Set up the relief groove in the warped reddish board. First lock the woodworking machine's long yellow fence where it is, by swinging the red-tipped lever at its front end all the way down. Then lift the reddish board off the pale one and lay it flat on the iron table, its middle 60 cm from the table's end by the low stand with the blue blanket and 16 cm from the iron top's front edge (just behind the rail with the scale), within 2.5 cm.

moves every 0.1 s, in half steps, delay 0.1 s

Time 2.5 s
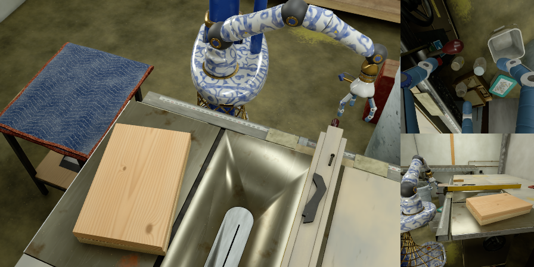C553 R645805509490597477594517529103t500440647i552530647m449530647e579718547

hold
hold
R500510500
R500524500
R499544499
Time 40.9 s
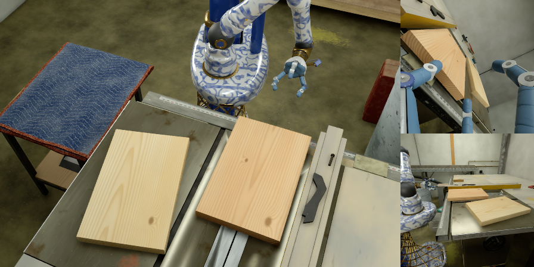C553 R578779519462500407420450533089t500447647i546526647m455526646e573704574

hold
hold
hold
hold
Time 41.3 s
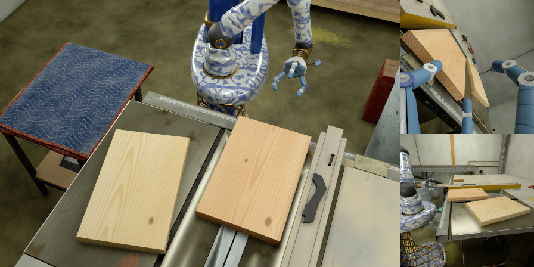C553 R578779519462500407420450533089t500447647i546526647m455526646e573704574

done
